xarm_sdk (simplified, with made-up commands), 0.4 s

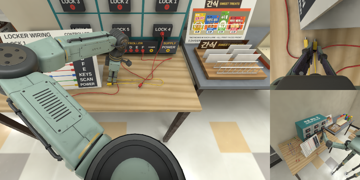R 719 129 30, -1 24 -97, 100 4 0, 12. Base. Head 0 53. Camera 230 0 565, 60 0 -80, 0 -100 0
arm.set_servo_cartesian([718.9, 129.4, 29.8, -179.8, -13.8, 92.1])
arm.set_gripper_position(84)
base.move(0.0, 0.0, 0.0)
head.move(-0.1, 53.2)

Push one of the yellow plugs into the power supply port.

arm.set_servo_cartesian([706.0, 133.0, 128.4, -181.6, -11.5, 79.3])
arm.set_gripper_position(0)
base.move(0.0, 0.2, 0.0)
